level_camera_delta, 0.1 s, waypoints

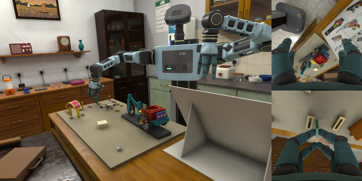R -333 335 1264, -21 97 15, -59 0 -81, 0, tips 19 -7 131, 19 9 131, -19 6 130, -19 -5 130. L 300 123 763, -8 100 1, -18 0 -98, 112, tips 19 66 131, 19 -66 131, -19 -66 131, -19 66 131. Base. Camera 404, -1 23 97, 100 6 0

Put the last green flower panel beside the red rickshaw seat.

R550448481501500500499t500511495i500483492m500486493r500514493 L501500500t500500500i500500500m500500500r500500500 B500500500
